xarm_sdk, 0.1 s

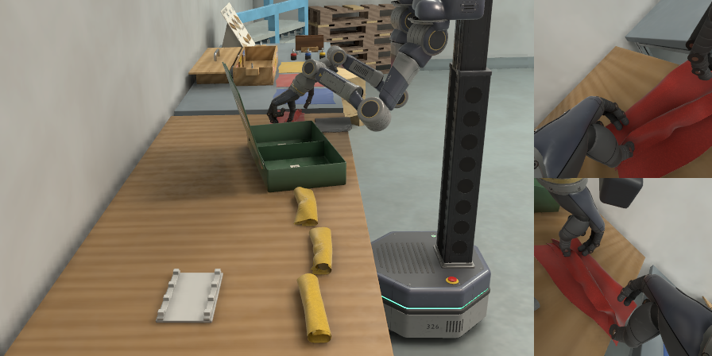R 505 -100 884, 20 3 -98, 96 19 20, 40, tips 15 19 125, 24 74 126, 6 75 126, -10 40 66, -21 40 59. L 565 64 864, 5 -1 -100, -98 19 -5, 28, tips 15 -27 124, 23 -71 125, 6 -69 124, -10 -40 65, -21 -39 59. Base. Camera 478 2236 1542, 6 -92 -38, -100 -5 -4
right.set_servo_cartesian([504.6, -99.8, 884.5, 168.2, 0.2, 100.9])
right.set_gripper_position(356)
right.move_thumb(15.3, 19.4, 124.6)
right.move_index(23.7, 74.4, 125.7)
right.move_middle(6.4, 74.7, 125.6)
right.move_ring(-9.9, 39.8, 66.1)
right.move_little(-21.2, 39.6, 59.4)
left.set_servo_cartesian([564.8, 63.6, 863.9, -177.1, 0.2, -101.2])
left.set_gripper_position(246)
left.move_thumb(15.4, -27.2, 123.6)
left.move_index(23.4, -70.6, 124.6)
left.move_middle(6.3, -69.3, 124.2)
left.move_ring(-10.0, -40.2, 65.1)
left.move_little(-21.0, -39.2, 59.0)
base.move(0.0, 0.0, 0.0)

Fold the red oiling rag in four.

right.set_servo_cartesian([504.8, -99.9, 884.3, 168.3, 0.3, 100.9])
right.set_gripper_position(354)
right.move_thumb(15.0, 19.7, 125.1)
right.move_index(23.6, 74.5, 125.7)
right.move_middle(6.5, 74.8, 125.6)
right.move_ring(-9.9, 39.7, 66.1)
right.move_little(-21.8, 39.6, 58.7)
left.set_servo_cartesian([565.3, 63.7, 864.3, -177.0, 0.1, -101.2])
left.set_gripper_position(264)
left.move_thumb(15.4, -22.2, 124.6)
left.move_index(23.4, -71.6, 125.6)
left.move_middle(6.3, -71.3, 125.2)
left.move_ring(-10.0, -40.2, 66.1)
left.move_little(-21.0, -39.2, 60.0)
base.move(0.1, 0.0, 0.0)
